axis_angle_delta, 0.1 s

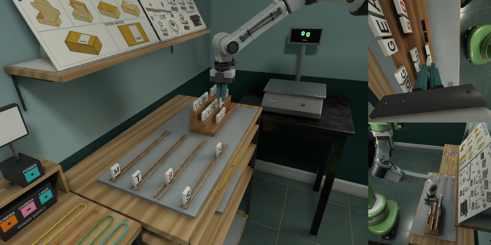R 715 -301 136, 0 0 -100, -99 12 0, 9. Base. Camera 511 656 520, 33 -83 -46, -94 -35 -4

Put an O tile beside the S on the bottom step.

position: -0.6 -4.6 -0.5; rotation: -0.95 -0.25 0.17 0.3; gripper: 0.0
base: 0.0 0.0 0.0
